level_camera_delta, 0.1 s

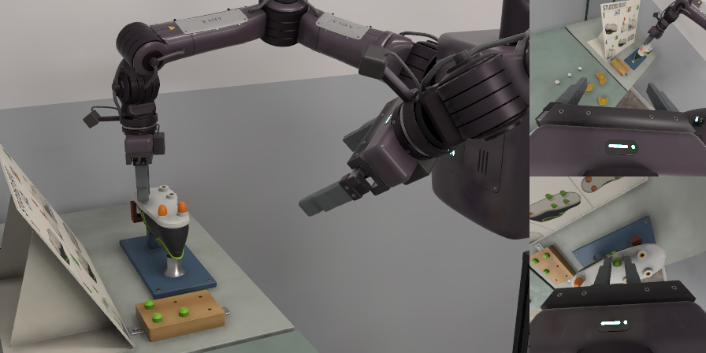R -233 506 1364, 0 100 1, -8 -1 100, 24. L 78 279 816, -60 55 59, 47 -36 81, 110. Base. Camera 656, 0 33 94, 100 1 0

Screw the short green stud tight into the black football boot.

R501500499500454500500 L500500500500500500500 B500500500
